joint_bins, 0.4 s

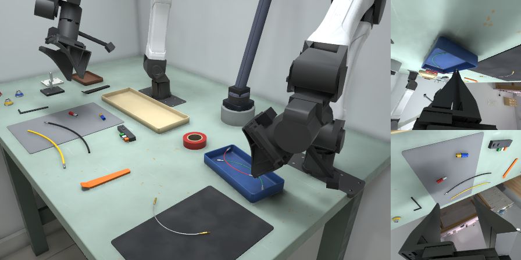R joints -24 -9 115 54 61 -20, 333 -343 924, 46 33 -82, -11 94 32, 75. L joints -15 -23 143 60 47 -89, 233 258 848, 16 -66 -73, 96 26 -2, 2. Camera 701 591 1241, -59 -66 -47, -74 67 0

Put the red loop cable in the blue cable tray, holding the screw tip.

128 128 128 128 128 128 255 130 134 143 105 128 132 59
